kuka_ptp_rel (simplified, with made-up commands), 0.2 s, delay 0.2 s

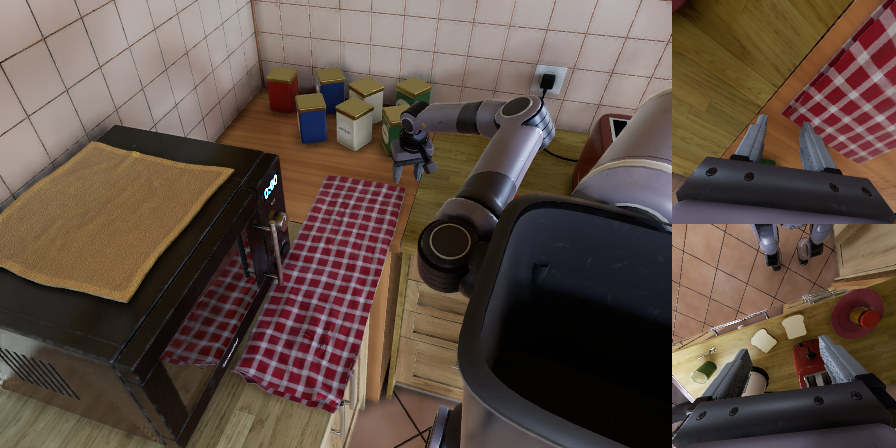R joints 154 20 -121 83 -32 98 -130, 374 -124 401, 0 0 -100, 0 100 0, 94. L joints 107 -11 121 85 -101 -55 -32, 507 462 57, 20 11 -97, -60 80 -3, 46. Torso joints 420. Camera -461 181 844, 64 33 -69, 44 -90 -2

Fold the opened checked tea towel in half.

L: PTP_REL {A1 -1.15, A2 1.48, A3 -0.97, A4 -3.86, A5 -3.42, A6 -3.11, A7 15.69}
